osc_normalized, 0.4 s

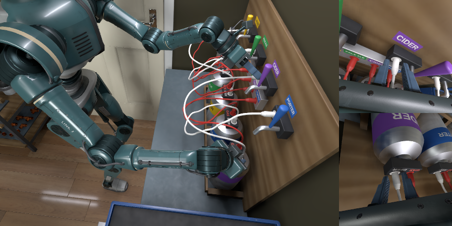R 668 -273 250, 61 43 -67, -57 82 0, 28. L 699 -54 437, 80 -23 -55, -1 -92 39, 28. Base. Camera 454 -582 839, -5 63 -78, 99 10 2

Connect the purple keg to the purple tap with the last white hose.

[-0.282, -0.182, 0.298, 0.000, 0.000, 0.000, 0.49, -0.376, 0.116, 0.220, 0.000, 0.000, 0.000, 0.48, 0.000, 0.000, 0.000]
